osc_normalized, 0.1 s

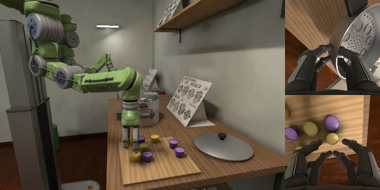R 426 -463 919, 0 0 -100, -19 -98 0, 50, tips 18 -33 147, 18 33 147, -18 8 147, -18 -8 147. L 410 467 1035, 34 -20 -92, 78 -49 40, 0, tips 18 7 147, 18 -7 146, -18 -9 147, -18 6 147. Base. Camera 365 -1035 1242, 18 96 -21, 98 -19 -2

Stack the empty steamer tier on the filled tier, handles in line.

[0.000, 0.000, 0.000, 0.000, 0.000, 0.000, 0.21, 0.000, 0.000, 0.000, 0.000, 0.000, 0.000, 0.000, 0.000, 0.000, 0.000, 0.000, 0.000, 0.053, -0.132, 0.034, -0.004, -0.003, -0.009, 1.00, 0.000, 0.000, 0.000, 0.000, 0.000, 0.000, 0.000, 0.000, 0.000, 0.000, 0.000, 0.000, 0.000, 0.000, 0.000]
